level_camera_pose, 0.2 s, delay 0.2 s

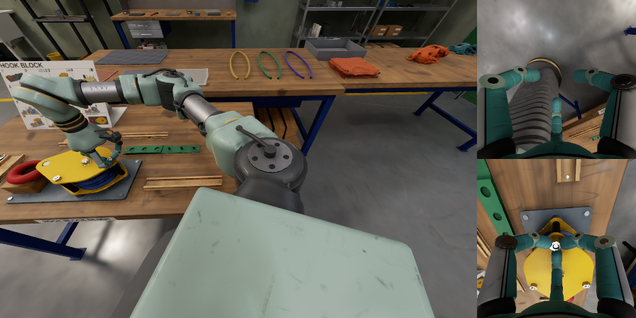R -436 423 342, 0 100 0, -52 0 -85, 14, tips 0 -16 132, 12 8 132, -12 8 132. L -491 300 -355, 0 100 0, -98 0 20, 57, tips 0 36 138, 32 -18 138, -32 -18 138. Base. Head -73 50. Camera 1354, 0 77 64, 100 0 0
R391606336500600500448500415014t500500500i500500500m500500500 L377575161500600500402500520057t500500500i500500500m500500500 B500500500 E500500

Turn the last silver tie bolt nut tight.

R391606336500600500401500485000t500502499i497498499m503498498 Lm499500500
